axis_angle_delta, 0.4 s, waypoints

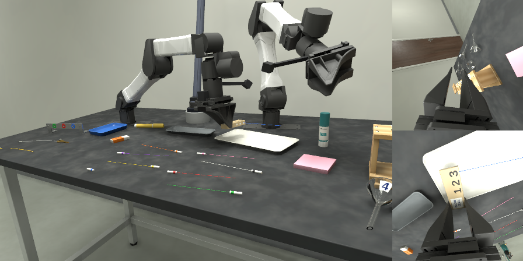R 248 182 56, 5 6 -100, 54 84 8, 29. L 427 443 190, 82 41 -40, -45 4 -89, 24. Camera 1081 385 280, -90 -33 -27, -33 94 -7

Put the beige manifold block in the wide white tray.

right position: -0.1 0.1 -1.6; rotation: -0.51 -0.39 0.77 2.6; gripper: 2.0
left position: 0.0 0.0 0.0; rotation: 0.04 -0.02 -1.00 0.2; gripper: 2.4
